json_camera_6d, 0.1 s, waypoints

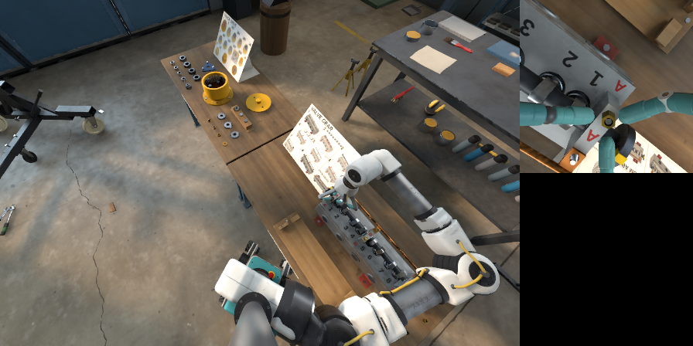R 321 120 871, 0 44 90, -65 -68 34, 26, tips 0 -19 167, 17 10 167, -16 10 167. Base. Camera 1016, -1 -44 -90
{"arm": {"position": [0.321, 0.120, 0.871], "rotation": [-0.761, 0.582, -0.286, -0.649, -0.683, 0.336], "gripper": 0.026, "thumb": [0.000, -0.019, 0.167], "index": [0.017, 0.010, 0.167], "middle": [-0.016, 0.010, 0.167]}, "base": [0.000, 0.000, 0.000]}

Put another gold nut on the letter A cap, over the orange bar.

{"arm": {"position": [0.391, 0.225, 0.790], "rotation": [-0.505, 0.777, -0.376, -0.863, -0.453, 0.223], "gripper": 0.026, "thumb": [0.000, -0.020, 0.167], "index": [0.016, 0.010, 0.167], "middle": [-0.016, 0.011, 0.167]}, "base": [0.000, -0.001, 0.001]}
